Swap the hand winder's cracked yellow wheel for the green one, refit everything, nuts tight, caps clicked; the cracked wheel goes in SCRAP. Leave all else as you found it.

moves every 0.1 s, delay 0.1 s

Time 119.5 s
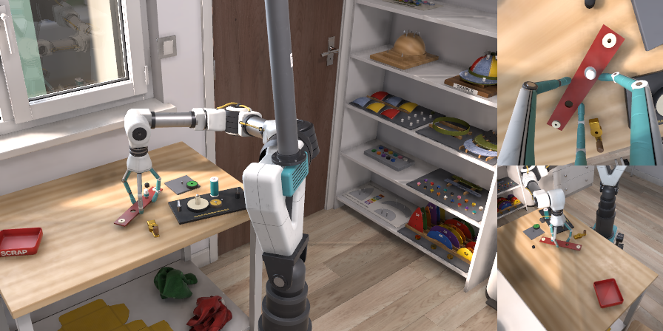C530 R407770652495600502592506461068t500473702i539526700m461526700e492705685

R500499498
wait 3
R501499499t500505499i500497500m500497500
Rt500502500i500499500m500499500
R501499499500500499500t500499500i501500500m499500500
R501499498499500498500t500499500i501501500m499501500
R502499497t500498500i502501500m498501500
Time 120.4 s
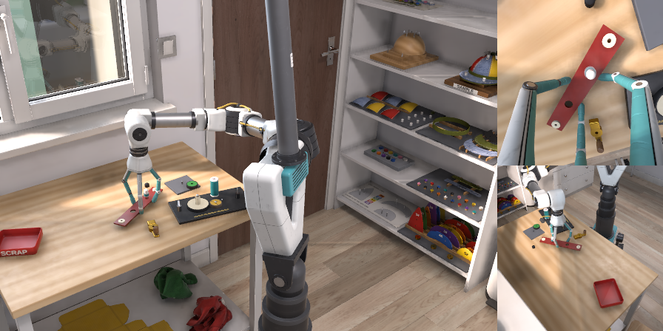C530 R407770652495600502592506461069t500472702i539526700m461526700e492705685

R504497497t500498500i503501500m497502500
R505494497t500494499i506502500m494502500
R504490498t500488498i508503500m492503500
R502486498t500485498i506502500m494501500
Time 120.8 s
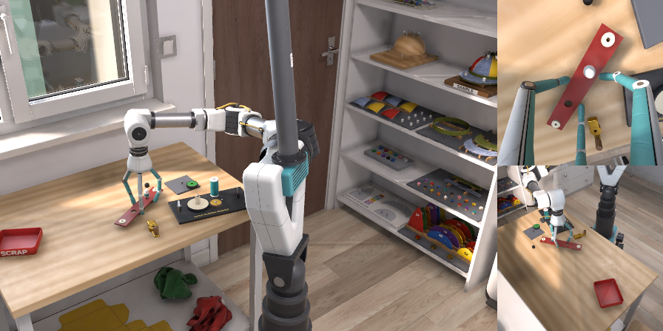C530 R408770652496600501592504461076t500468702i543527700m457528700e492705685

R501484499t500490499i502500500m498499500
R501487499i499498500m501498500
R501492499i497497500m503497500
Ri496497500m504497500
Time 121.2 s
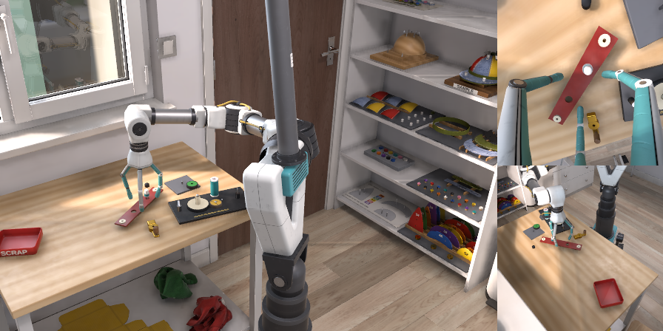C530 R408765651496600501592504461092t500454700i548529700m452528700e492703686

Ri496497500m504497500
Ri496497500m504498500
Ri496498500m504498500
R502497499t500503500i498499500m502499500
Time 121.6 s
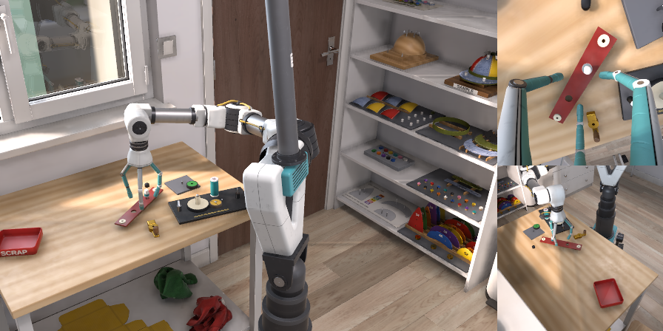C530 R408765651496600501592504461084t500454700i543525700m457525700e492703686

R511485499500502499500t500505500i494497500m506497500
R524471500500506499500t500505500i491495500m509494500
R542464500499510500500t500505500i496497500m504497500
R558467501499514500500t500504500i496497500m504497500
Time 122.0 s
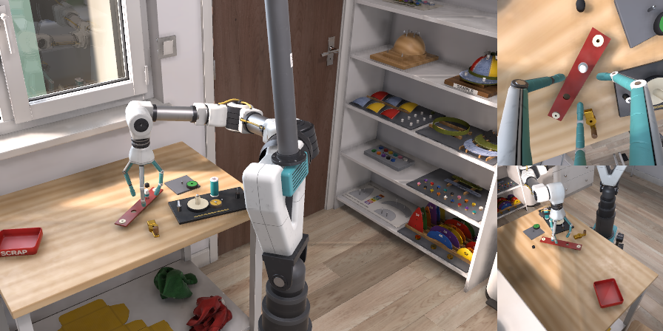C530 R411761652497600501591503459072t500459700i537522700m463522700e494702687

R570477502499516499500t500505499i495497499m505498499
R575486502499518498500t500512497i484491497m516491497e561490521
R577496501499519498500t500503499i497498499m503498499e566492518
R577505501499519498500t500497501i503502501m497502501
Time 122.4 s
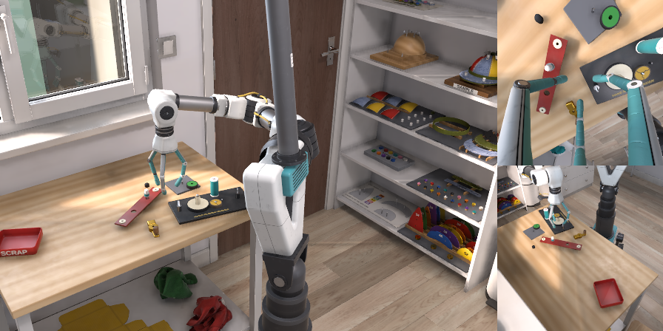C530 R433752652497600501582503443054t500466699i529516699m471517699e511698694

R574518501499518498500
R570527501499516498500
R559533500499514498500
R547532500499511498500
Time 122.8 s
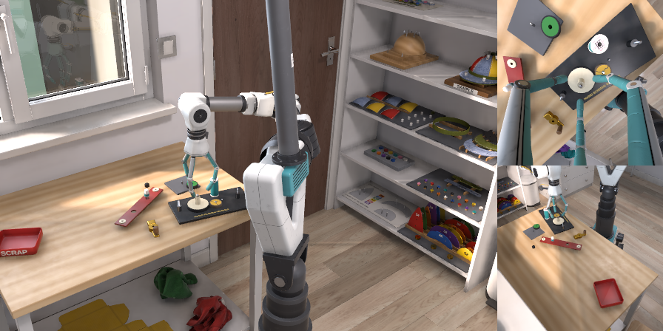C530 R460757653498600501567502426060t500463700i531518700m469518699e536696698

R528522499
R513510499500503499500
hold
hold
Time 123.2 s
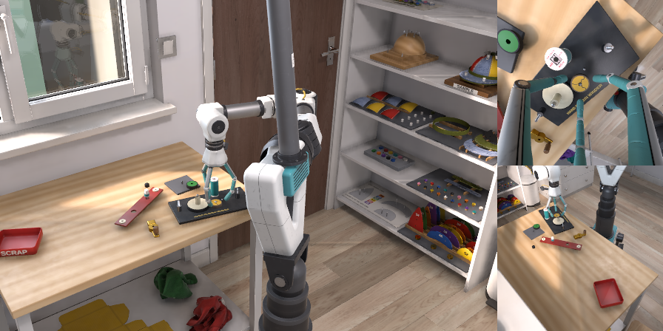C530 R472766653500600500560500420060t500463700i532518700m468518699e549695697

hold
R500503500t500505500i495497500m504497500
R500508500
R500510500t500505500m504497500
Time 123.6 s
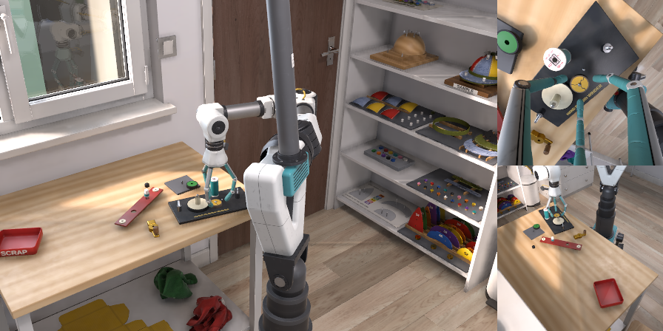C530 R472766653500600500560500420059t500464700i531518700m469518700e549695697

R501509499t500506500i495497500m504498500
Rt500506500i495497500m505498500
Rt500506500i495497500m505498500
R500500499t500506500i495497500m504497500
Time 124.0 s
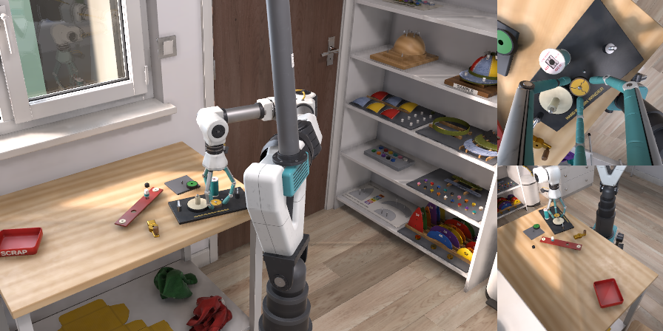C530 R472770653500600500560500420044t500472700i524514700m475515700e549696697

Rt500501500i499500500m504497500
R500499499t500504499i495497499m504497499
Rt500508497i490494497m509494497
R500495499t500507498i491495498m507496498
R500490499t500505499i493496498m506497498
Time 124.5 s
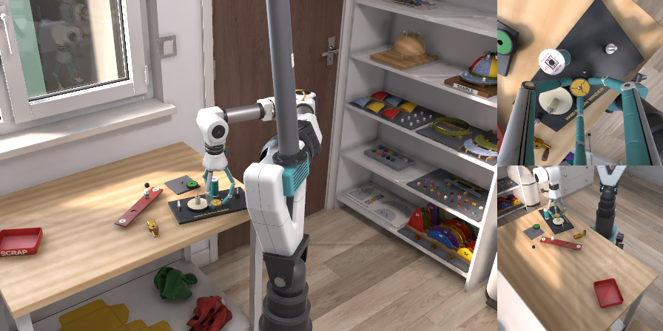C530 R472770654500600500560500420038t500475699i522513700m477513700e549696697

R500483498
R499477498500501500500m506496498
R489468496500503500500
R475460495500506500500
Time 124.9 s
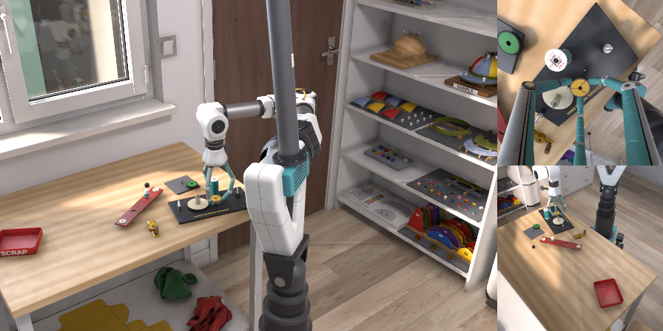C530 R472764653500600500559500419039t500475700i522513700m477514699e549695697

R454462491500510500500e445503501
R436470488500514500500i493495497m507496498e429506498
R424483485500517500500t500506498e419508492
R418492485500519500500i493495498
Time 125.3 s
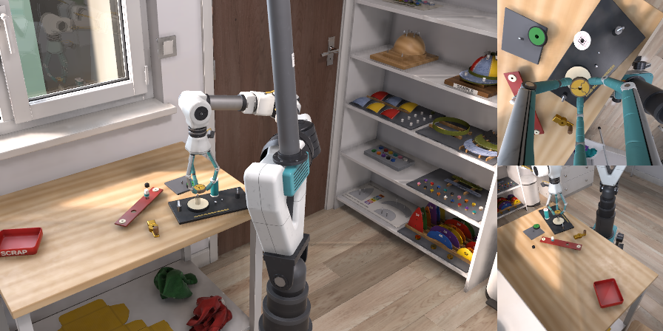C530 R455752651500600500548500412039t500475700i522513699m477513699e532696698

R417498485501520500500
R417500485501520501500i492495498m508496498
R417502484501519501500t500507499i491494498m509495498
R417503485501519501500
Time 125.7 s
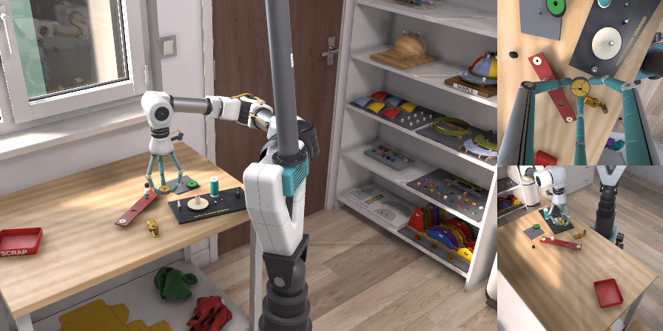C530 R426752646501600500526500403038t500475699i522513699m477514699e503699691

R417505485501519501500
R417507485501520502500
R417509485500520502500
R419511486500519502500
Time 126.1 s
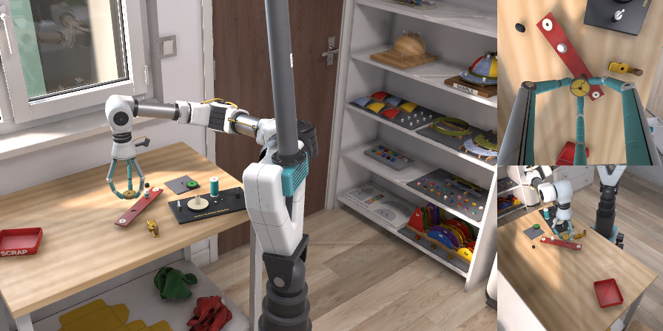C530 R396754642501600500503500400038t500475699i522513700m478514699e478699678

R428515488501517502500
R441517490501514501500
R463512494501509502500
hold
